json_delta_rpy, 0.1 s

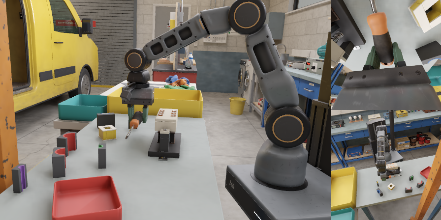R 456 -200 57, -1 -3 -100, 97 -26 0, 33. Base. Camera 535 723 298, -17 -96 -22, -98 17 4

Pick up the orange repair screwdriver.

{"arm": {"position": {"x": -2.7, "y": -4.7, "z": 21.1}, "rotation": {"roll": -1.6, "pitch": 0.5, "yaw": 0.0}, "grip": 0.00}}
